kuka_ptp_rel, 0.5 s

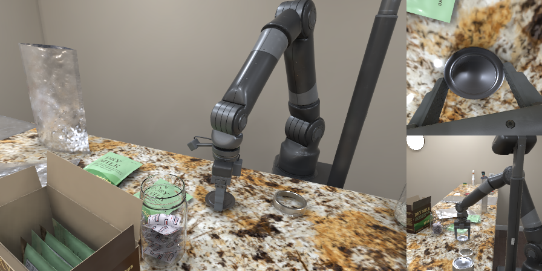R joints -50 20 18 111 -8 50 65, 260 461 21, 0 0 -100, 13 -99 0, 80. Camera 140 1046 453, 27 -88 -40, -95 -32 6

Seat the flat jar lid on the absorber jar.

PTP_REL {A1 -0.63, A2 -1.19, A3 0.86, A4 -14.60, A5 1.34, A6 15.70, A7 -0.83}
GRIP(69.8)
